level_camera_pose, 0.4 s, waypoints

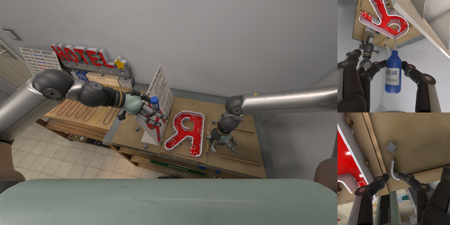R 271 646 237, 8 100 -4, 93 -9 -35, 20, tips 0 -20 145, 23 102 129, 0 18 147, -23 103 129. L -59 398 307, 71 64 29, -38 0 92, 27, tips 0 24 144, 23 -78 145, 0 -21 147, -23 -78 145. Base. Head 0 55. Camera 729, 0 82 57, 100 0 0
R568662309508600496593491465020t500500500i500500500m500500500r500500500 L485599327571564529462500592027t500500500i500500500m500500500r500500500 B500500500 E500500

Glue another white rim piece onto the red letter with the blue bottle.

R566671308508600497593491465020m500499500r500500499 L485599327571564530461500592013t500492498m500513495
